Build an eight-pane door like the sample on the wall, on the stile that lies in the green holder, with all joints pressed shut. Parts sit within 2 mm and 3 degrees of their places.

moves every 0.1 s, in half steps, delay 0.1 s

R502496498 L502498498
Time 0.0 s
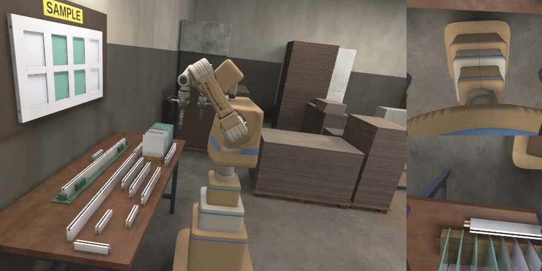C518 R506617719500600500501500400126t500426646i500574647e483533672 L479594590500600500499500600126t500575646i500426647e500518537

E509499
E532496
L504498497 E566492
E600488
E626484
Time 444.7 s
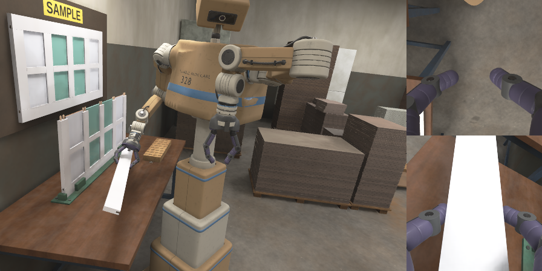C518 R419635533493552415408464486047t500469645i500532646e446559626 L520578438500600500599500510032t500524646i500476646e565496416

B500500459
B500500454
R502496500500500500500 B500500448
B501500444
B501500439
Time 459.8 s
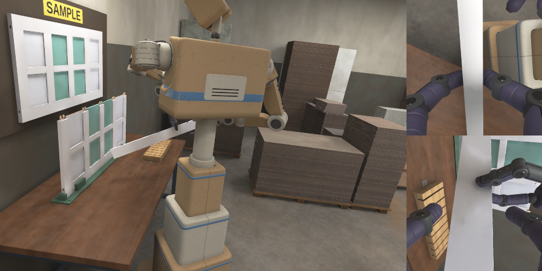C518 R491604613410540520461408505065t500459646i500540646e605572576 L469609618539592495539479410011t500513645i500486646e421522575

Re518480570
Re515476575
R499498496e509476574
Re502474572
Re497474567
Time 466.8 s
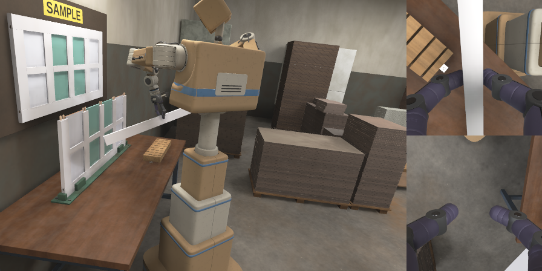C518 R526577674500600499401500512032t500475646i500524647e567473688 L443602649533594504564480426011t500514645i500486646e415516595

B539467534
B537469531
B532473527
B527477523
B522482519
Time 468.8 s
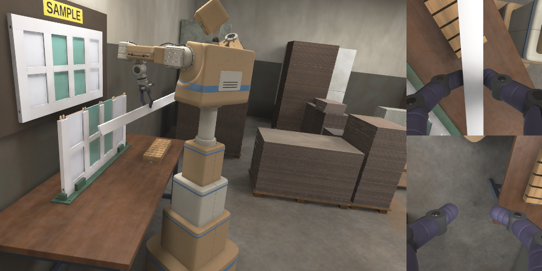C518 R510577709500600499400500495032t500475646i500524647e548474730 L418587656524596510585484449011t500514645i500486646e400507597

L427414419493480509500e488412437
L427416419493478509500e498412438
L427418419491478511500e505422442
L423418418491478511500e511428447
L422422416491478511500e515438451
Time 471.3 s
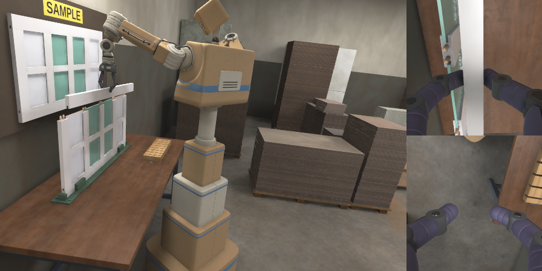C518 R509577709500600499400500495032t500475646i500524647e547473730 L371563613500600500600500492011t500514645i500486646e397479567

L458492502498498500500
L453496504
L468504503
L486510499
L498506498500500504500
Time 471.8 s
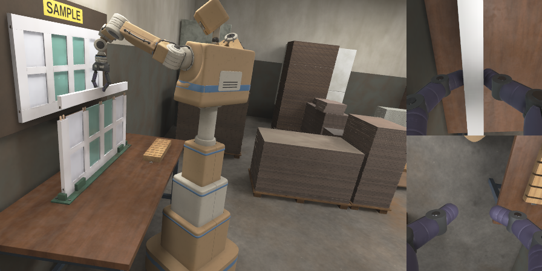C518 R509577709500600499400500495032t500475646i500524647e547473730 L361563614501600499600499493011t500514645i500486646e398481575

hold
hold
L504494498
L504496498
L502500500
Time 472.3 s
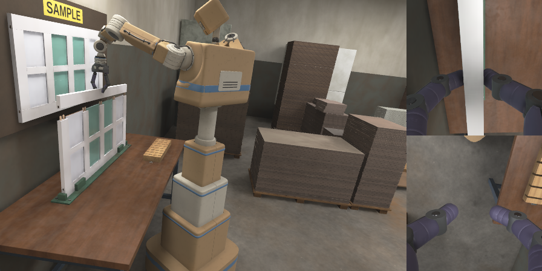C518 R509577709500600499400500495032t500475646i500524647e547473730 L360565614499600499600501493011t500514645i500486646e397482575

L500504500
L500506498
L502504498
L504504498
L506504499
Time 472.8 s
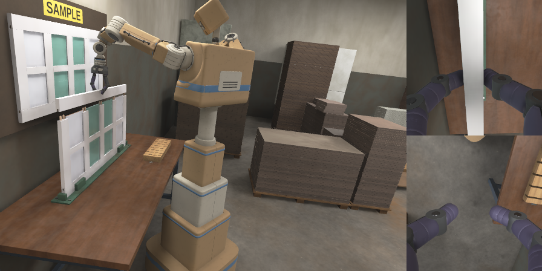C518 R509577709500600499400500495032t500475646i500524647e547473730 L359567614499600499600500493011t500514645i500486646e397484576

L508502499
L508498499500498500500
L508498499
L506502499
L506504497502500498500
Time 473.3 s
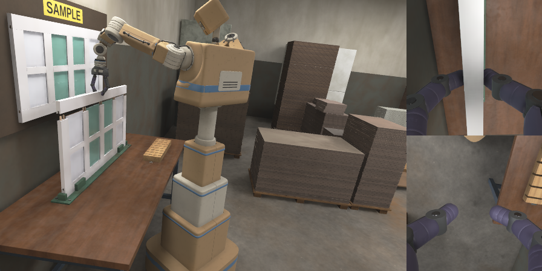C518 R509577709500600499400500495032t500475646i500524647e547473730 L360569614499600499600500494011t500514645i500486646e397484575

L504506496504500498500
L504506496504500500500
L504506496
L504502498502500500500
hold
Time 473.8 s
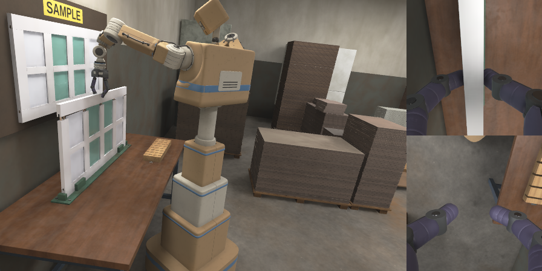C518 R509577709500600499400500495032t500475646i500524647e547473730 L360572613500600501600500494011t500514645i500486646e396486573

hold
hold
L504496498
L504500498
L504502498
L504502498
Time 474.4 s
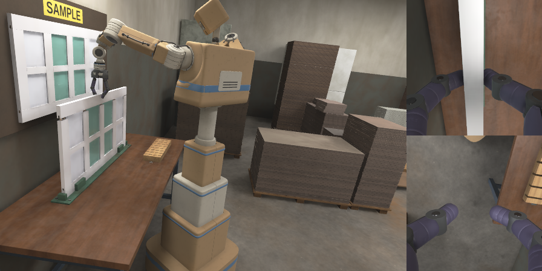C518 R509577709500600499400500495032t500475646i500524647e547473730 L360573613500600501600500494011t500514645i500486646e395487573

L504502498
L506504499502500500500
L506504499
L504502498
hold
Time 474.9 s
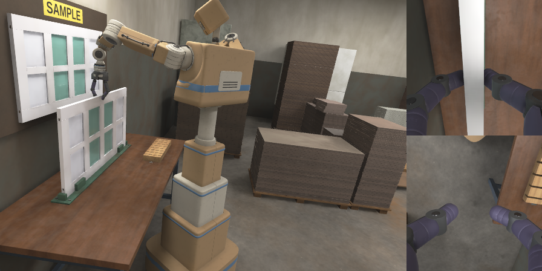C518 R509577709500600499400500495032t500475646i500524647e547473730 L360575613500600502600500494011t500514645i500486645e395488572

hold
L502494500
hold
hold
hold
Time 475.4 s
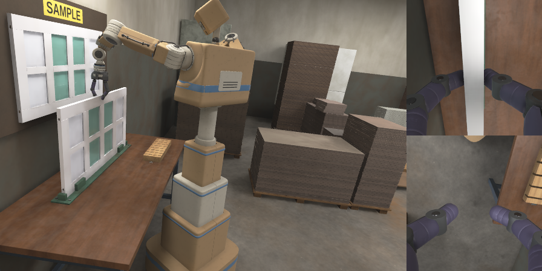C518 R509577709500600499400500495032t500475646i500524647e547473730 L360575613500600502600500494011t500514645i500486645e395488573

L506496499
L504494498
hold
hold
hold
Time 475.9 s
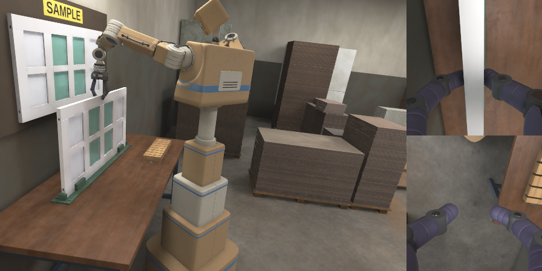C518 R509577709500600499400500495032t500475646i500524647e547473730 L360575613500600502600500494011t500514645i500487645e395488573

hold
L504496500t500483492i500527485
Lt500498499i500503499
Lt500502500i500498500
Lt500504500i500496500
Lt500509500i500491500
L504498498t500511500i500489500
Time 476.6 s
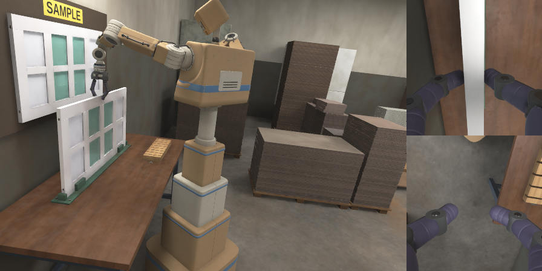C518 R509577709500600499400500495032t500475646i500524647e547473730 L360574614500600502600500494017t500517646i500484646e395488573

Lt500508500i500492500
Lt500503500
L504494496
L504486496i500500501
L506470499
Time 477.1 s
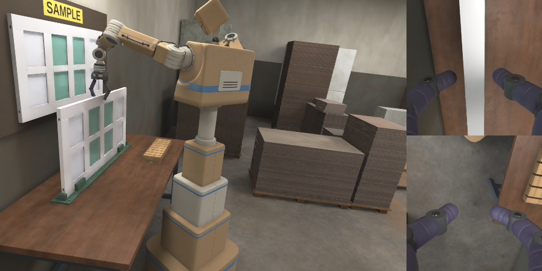C518 R509577709500600499400500495032t500475646i500524647e547473730 L360574613500600502600500494036t500527646i500474646e395488573

L510450499
L522440498t500511500i500488500
L543442496t500512500
L551454495
L545470494
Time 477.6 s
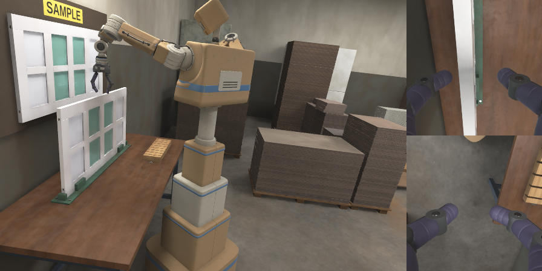C518 R509577709500600499400500495032t500475646i500524647e547473730 L364563613500600503600500494052t500535646i500467647e397482569

L531482495
L514492497
hold
hold
L504498498
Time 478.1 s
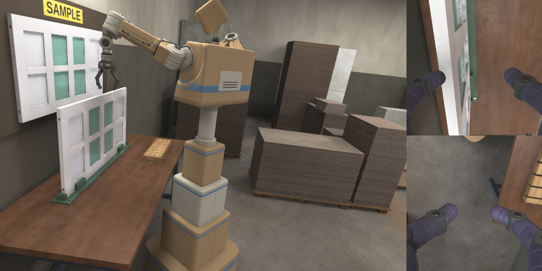C518 R509577709500600499400500495032t500475646i500524647e547473730 L370559613500600502600500494060t500539646i500462647e397480565

L512496497500502500500
L524496496500508500500
L549494495500520500500
L579490493500532500500e508480475
L603488492500542500500e515470473
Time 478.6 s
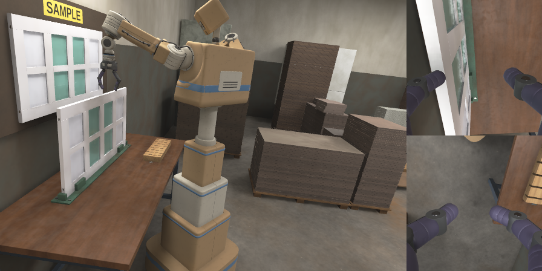C518 R509577709500600499400500495032t500475646i500524647e547473730 L374559612500600502599500487060t500539646i500462647e397479563

L611488490500544500500e514474477
L601490491500540498500e509484487
L573492495500528498500
L541494496500518498500
L518496498
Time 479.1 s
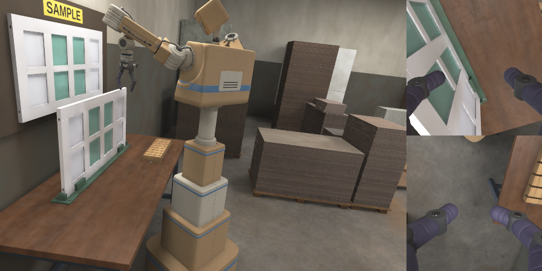C518 R510577709500600499400500495032t500475646i500524647e547473730 L398557610499600502589502455060t500539646i500462647e400474557

hold
hold
hold
hold
hold
